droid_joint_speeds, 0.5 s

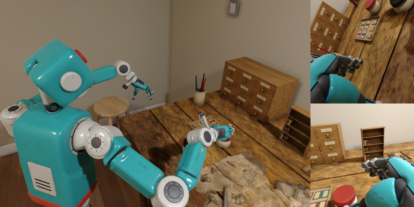R joints -29 59 48 109 30 -40 105, 350 -449 905, 86 13 -49, 21 -97 12, 63, tips 10 -8 81, 14 69 82, 2 70 83, -8 70 80, -18 69 67. L joints 102 -5 -81 43 99 -65 -21, 443 -103 912, 0 1 -100, -38 92 1, 63, tips 10 8 81, 14 -69 82, 3 -70 83, -8 -70 81, -19 -69 68. Torso joints 252. Camera -308 -426 1403, 80 28 -54, 33 -95 -1

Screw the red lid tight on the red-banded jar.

[0.01, 0.01, -0.01, -0.02, 0.00, 0.01, 0.00, 0.00, 0.000, 0.000, 0.000, 0.000, 0.000, 0.000, 0.000, 0.000, 0.000, 0.000, 0.000, 0.000, 0.000, 0.000, 0.000, 0.00, 0.00, 0.00, 0.00, 0.00, 0.00, 0.00, 0.00, 0.000, 0.000, 0.000, 0.000, 0.000, 0.000, 0.000, 0.000, 0.000, 0.000, 0.000, 0.000, 0.000, 0.000, 0.000, 0.000]
